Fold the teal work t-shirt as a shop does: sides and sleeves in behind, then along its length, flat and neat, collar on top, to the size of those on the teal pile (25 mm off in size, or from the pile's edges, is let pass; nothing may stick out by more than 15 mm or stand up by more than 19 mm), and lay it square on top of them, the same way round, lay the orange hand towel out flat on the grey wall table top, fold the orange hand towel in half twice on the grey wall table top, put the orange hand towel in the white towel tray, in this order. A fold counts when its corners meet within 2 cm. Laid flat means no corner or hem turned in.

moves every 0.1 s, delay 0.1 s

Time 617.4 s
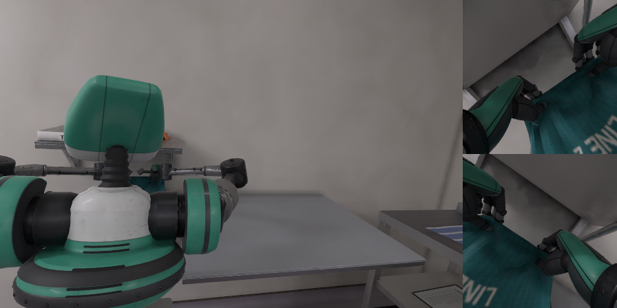C511 R409602558469581549469442576002t515545622i523561626m504562626r487559621l472556609e508563477 L375604549503581558510558419001t519456622i521439626m503441626r487448622l472446609e330566429

R496511516497501499500 L496512516496500499500
R496512516496501499500 L497512516496500500500
R496512516496500499500 L496512516496499500500
R496511517496500499500 L496512517496499499500
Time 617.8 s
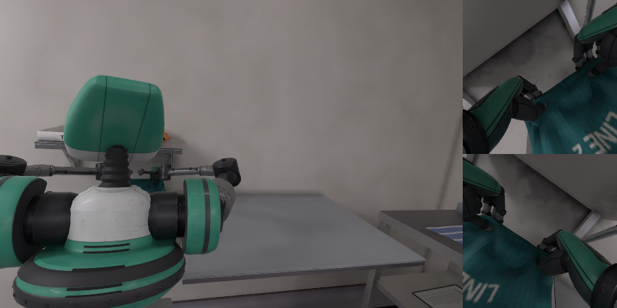C511 R407607564470584545469447579002t515544622i523561626m504562626r487559621l472556609e501564479 L373609555504585553511553416001t519456622i521439626m503442626r487448622l472446609e335567434

R497511516496500499500 L496512517496500499500e517499512
R496510517497500499500 L496511517496500499500
R496508517497500499500 L497507516496500500500
R497507515497500499500 L497507514497500500500
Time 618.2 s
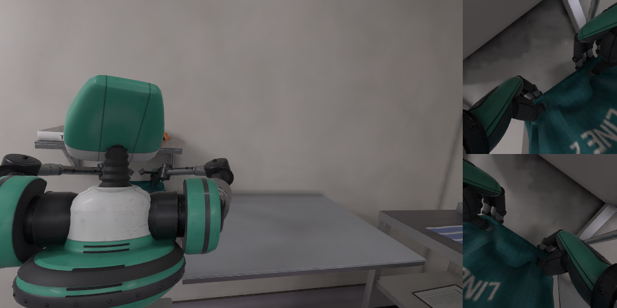C511 R406612571472587540468452582002t515544622i523561626m504562626r487559621l472556609e493565479 L371614562505587548512547413001t519456622i521439626m503442626r487448622l472446609e341567439

R497504512498500499500e482499500 L497505512498500500500
R498502508499500499500 L498503509
R499500505 L499501506499500500500
R500500502
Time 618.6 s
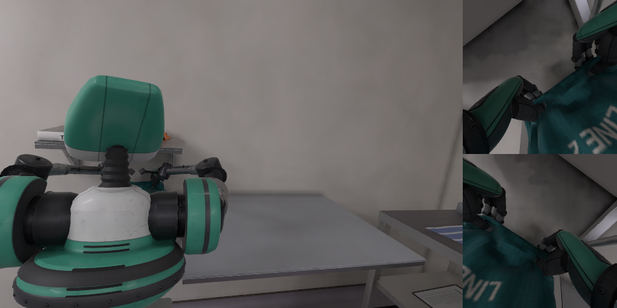C511 R404614575473589537467455583002t515544622i523561626m504562626r487559621l472556609e486566480 L370616566506589546512545411001t519456622i521439626m503442626r487448622l472446609e347568443

R500500501
hold
hold
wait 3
R501500500499500500500 L500500500
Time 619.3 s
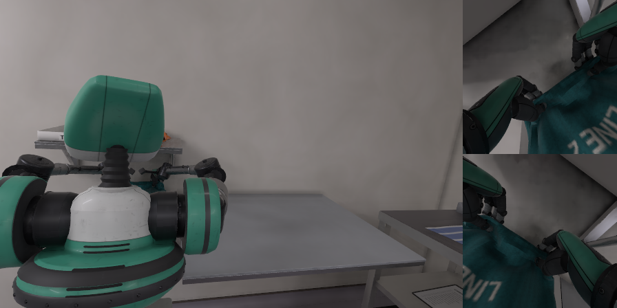C511 R405614576473589537467455583002t515544622i523561626m504562626r487559621l472556609e485566480 L370616567506589545512544411001t519456622i521439626m503442626r487448622l472446609e348568443

hold
hold
hold
R499500503500501500500 L499502503499499500500
R499502505 L498503506
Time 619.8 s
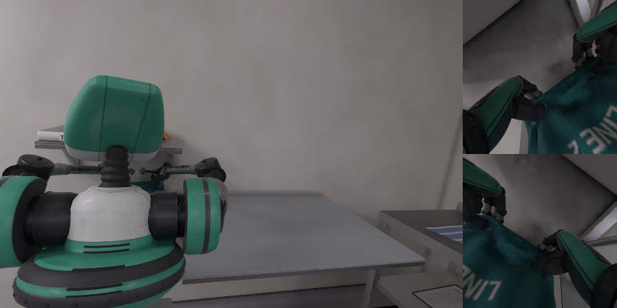C511 R405614576473589536467456584002t515544622i523561626m504562626r487559621l472556609e485566480 L370616567506589545512544411001t519456622i521439626m503442626r487448622l472446609e348568443

R498503507 L498504507
R499502507501500500500 L497503507501500500500
R499501505
hold
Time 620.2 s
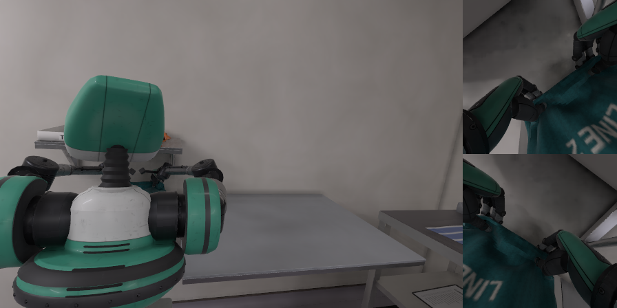C511 R404615578473589536468456584002t515544622i523561626m504562626r487559621l472556609e482568479 L369618569505589545513544411001t519456622i521439626m503441626r487448622l472446609e351569445

hold
hold
R500500500
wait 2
R500499501t504522489i497481493m500491496l500501500 L500499501t500477488i499520492m501509496r500499500l500499501
Rt502510496i497488496m500494498r501499500l500503500 L500499502t498489495i499513495m501505497r500497500l500496501
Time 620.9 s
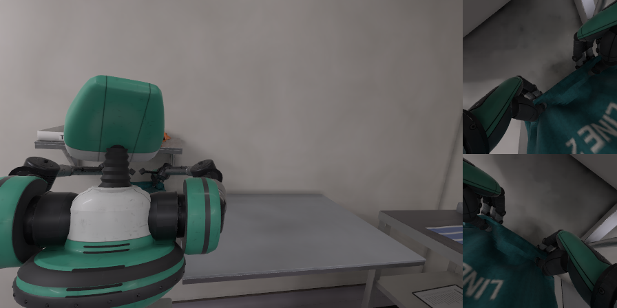C511 R404615579473589537467456584002t515544622i523561626m504562626r487559621l472556609e482568479 L369618569506589545512544411001t519456622i521439626m503441626r487448622l472446609e352570445

R499497502t500490502i498502499m500503500r500506501l499510500 L500497502t496509501i499500498m501496499r500493499l500492500
R499494503501500500500t500489502i499500499m500499500r500502501l500506500 L500494503501500500500t496509502i499502499m501500500r500493500l500495500
R499491505502500501500t500483502i500506499m500505500r500507500l500508500 L499491505502500500500t496515502i499496499m500494500r500489500l499491500
R498491507503500501500t500483501i500508500m500506500r500506500l501508500 L498491507503500501500t497517501i500491500m500492500r500490501l499489500
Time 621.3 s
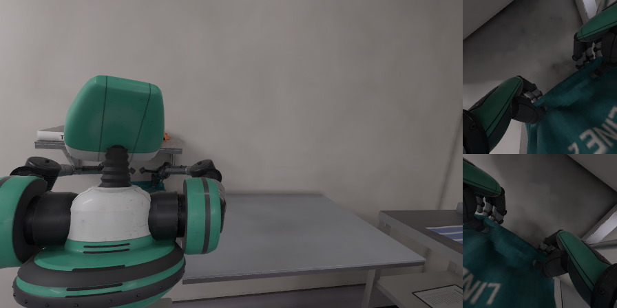C511 R404614580473589538468455583011t515536624i521561625m504562626r487563622l472563609e481568479 L369616571505589546513545411010t516464624i521439625m504440625r487441621l472440609e352570445

R498493509503500501500t500491501i500507500 L498493509503500501500t498515500r500491500l500492500
R497494510504500501500t500497500i500503500 L498495511504500501500t500505500i500495500m500496500l501495500
R498494510504500501500t500502500l500501500 L498495510504500500500t501498500r500498500
R497496507504500501500 L499496507504500500500i500501500
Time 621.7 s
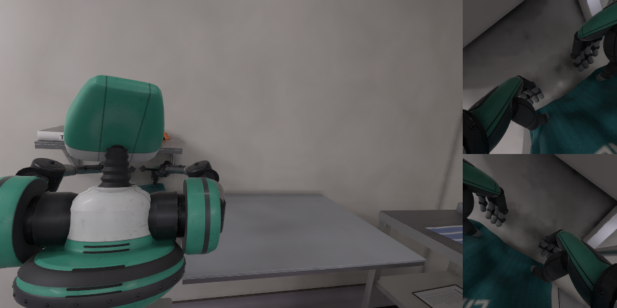C511 R403611584472586542468451581030t515524625i521569625m504568626r487569622l473571609e478569479 L368613575504587550512549414032t514478624i521431625m504432625r487431621l472430610e356571447

R499497504503500501500t500501500 L499496504503500501500
hold
hold
hold
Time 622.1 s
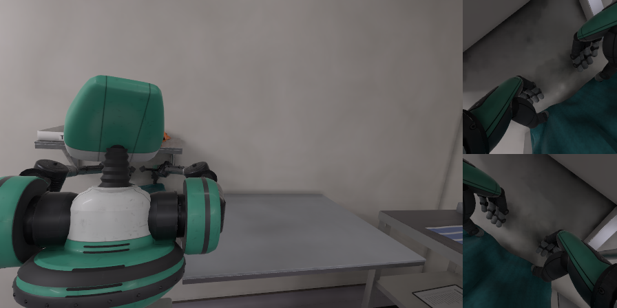C511 R402610585471585544469448579028t515525624i521568625m504568626r487569622l473571609e476571479 L367612576504585552511552415028t515475624i521432625m504432625r487431622l472430610e357572448

hold
R500497500 L500498500
R500495500 L499496499501501500500
R500491498502500501500 L499491497503501500500e492492497
R501489496504500501500 L499488495504500500500e488490495
R502487492506500501500 L501486491506500501500e481493492
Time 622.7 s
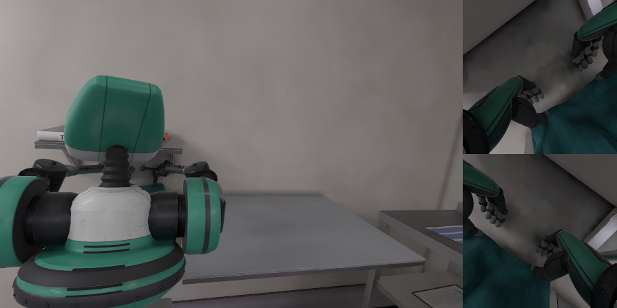C511 R402609585471584545469447579028t515525624i521568625m504568626r487569622l473571609e477570479 L367611576504584554511553416028t515475624i521432625m504432625r487431622l472430610e356571447

R503487487506500501500 L501486487507499502500e474498489
R505487481506501502500 L501487480507499502500
R507488475506501501500 L502488474506499501500
R509488471506501501500 L502487470505499501500
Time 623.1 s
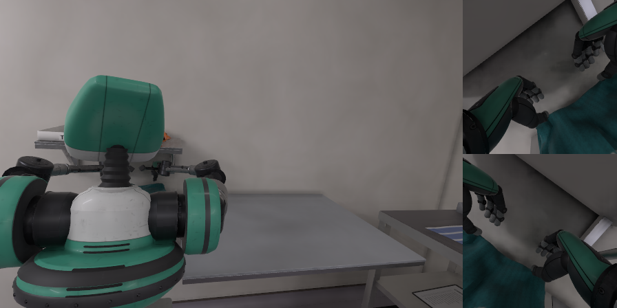C511 R404603581469580552471440575028t515525624i521568625m504568626r487569622l473571609e487568480 L367605571501579561510560421028t515475624i521432625m504432625r487431622l472430610e346569442

R509488469505501501500 L502488468504499502500
R509490469504502500500 L501489467504498502500
R509492470504502499500 L500491467504498502500e477498480
R509493470503502499500 L499492467503497502500e479496480
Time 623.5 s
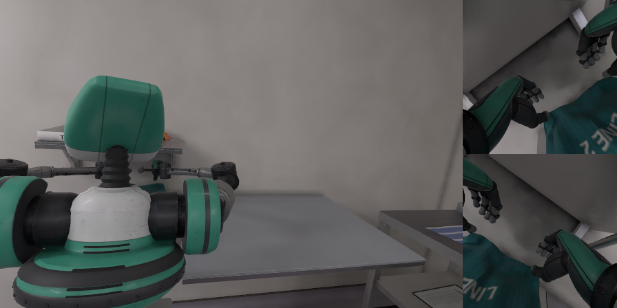C511 R408598569469575559473434570028t515525624i521568625m504568626r487569622l473571609e501568479 L369600559498575566511566426028t515475624i521432625m504432625r487431622l472430610e334570434

R510492469503503499500 L499491467502497502500e481495480
R510491468502503499500 L500491466501498502500e482496480
R510489468502502498500 L499489466501498503500e483494479
R510489468502502498500 L499489465501498503500e484495479
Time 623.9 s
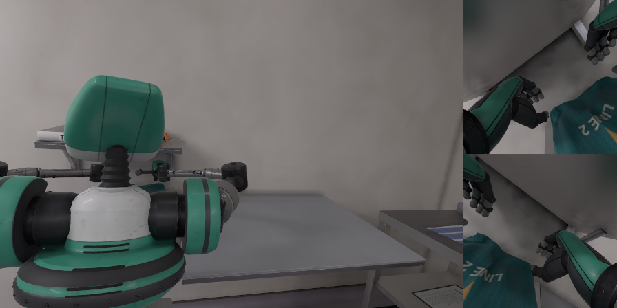C511 R412594557472572564476430568028t515525624i521568625m504568626r487569622l473571609e510567477 L369596546494572569512569429028t515475624i521432625m504432625r487431622l472430610e326569425

R510488468502502498500 L499488465501498503500e486494480
R510488468501502498500 L499488466501498502500e487495480
R510487468501502499500 L499488466500498501500e488495480
R510486469501502499500 L499487467500498501500e489495480
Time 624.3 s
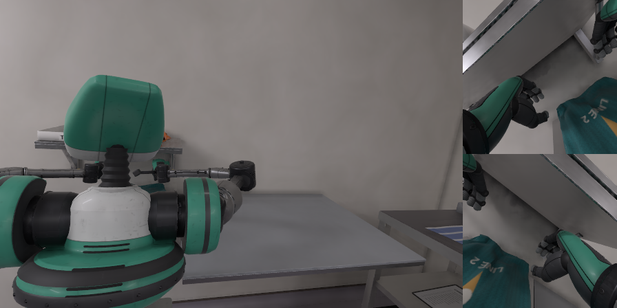C511 R416589544475570567477428566028t515525624i521568625m504568626r487569622l473571609e517564474 L369591531490570571511572431028t515475624i521432625m504432625r487431622l472430610e320567417

R509487471501502500500 L500487469501498501500
R508487476500502500500 L500487474501498501500
R506491481500502499500 L500491479500498500500
R504493487 L499494486
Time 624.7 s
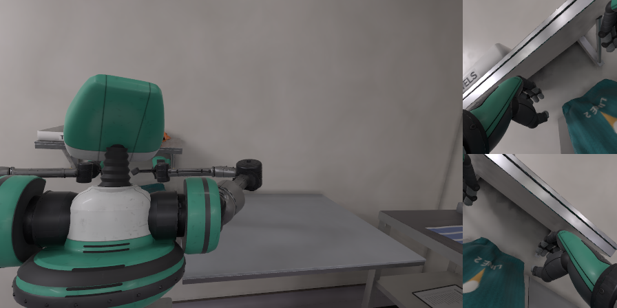C511 R420583532476568569479427565028t515525624i521568625m504568626r487569622l473571609e522562471 L369586519487568572513573433028t515475624i521432625m504432625r487431622l472430610e316565409

R502496492e503496498 L500496491
R501498496500500500500e500497499 L500498496500500501500
Re500496499
hold
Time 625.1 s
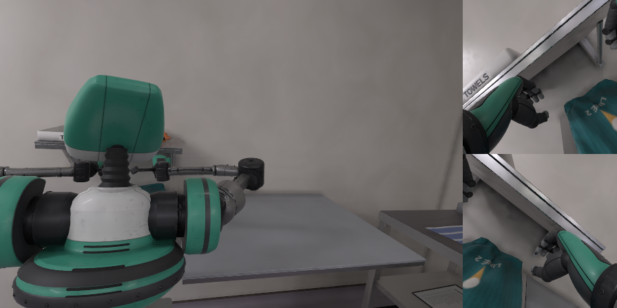C511 R422581528477568570479427565028t515525624i521568625m504568626r487569622l473571609e523561471 L369584515486568572513573433028t515475624i521432625m504432625r487431622l472430610e315565406

hold
hold
hold
hold
